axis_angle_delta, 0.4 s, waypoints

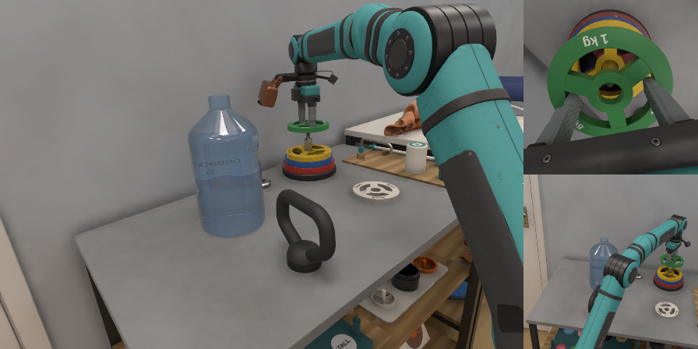R 967 -19 165, -1 0 -100, -100 0 1, 75. Base. Camera -13 358 394, 91 -20 -35, -24 -97 -7

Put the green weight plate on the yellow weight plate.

position: 0.0 0.0 -1.0; rotation: -0.50 -0.87 -0.02 0.7; gripper: 8.8
base: 0.0 0.0 0.0
